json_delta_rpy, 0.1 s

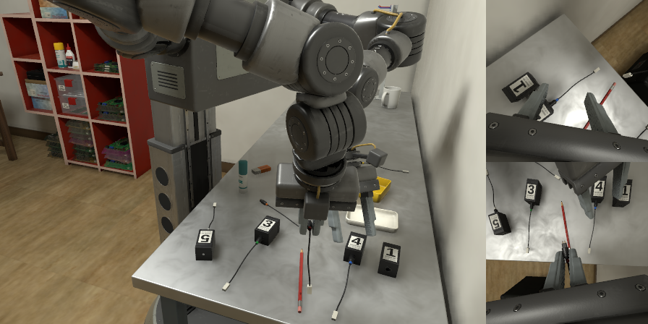R 483 -263 173, -18 29 -94, 84 54 0, 9. L 511 -138 103, 42 -27 -86, -55 -83 0, 60. Base. Camera 708 -699 512, -58 69 -43, 77 64 0

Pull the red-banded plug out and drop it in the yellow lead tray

{"right": {"grip": 0.00}}
